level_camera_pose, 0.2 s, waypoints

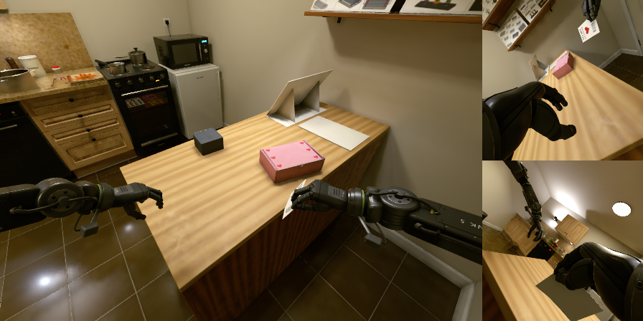R 143 403 312, -60 76 25, -70 -65 29, 0, tips 12 38 103, 20 44 105, 5 45 104, -8 36 47, -18 35 43. L -248 442 327, 15 98 14, -71 21 -67, 35, tips 13 -16 105, 20 -63 105, 5 -64 105, -8 -34 56, -18 -33 50. Base. Head -4 39. Camera 1437, 0 63 78, 100 0 0
R536601328440576525430435529000t500500500i500500500m500500500r500500500l500500500 L438610332515598514429521433035t500500500i500500500m500500500r500500500l500500500 B500500500 E500500

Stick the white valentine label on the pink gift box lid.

R536601328439576525430434529001t503527484i494480488m499481487 Ll501500500 B525445525
